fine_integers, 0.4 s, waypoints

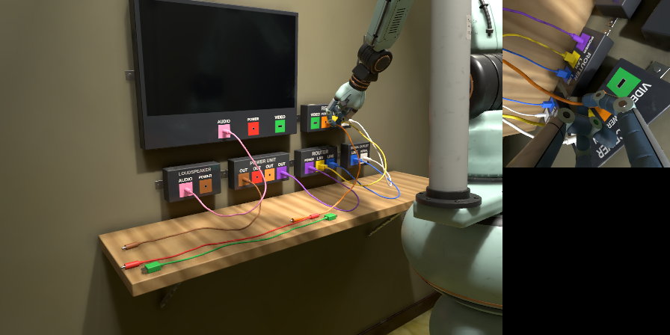R 514 -157 1038, 58 0 -81, 81 0 58, 14, tips 0 28 102, 8 -3 140, -8 -2 141. Base. Camera -368 763 1171, 81 -54 -22, -56 -83 -1
51370,-15694,103830,18688,18606,5968,1415,0,2840,10183,800,-276,14041,-801,-238,14074,0,0,0

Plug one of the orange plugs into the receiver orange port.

51535,-15622,104422,18686,18503,6006,1474,0,2862,10203,-809,-243,13186,1023,-353,13014,31,-6,6
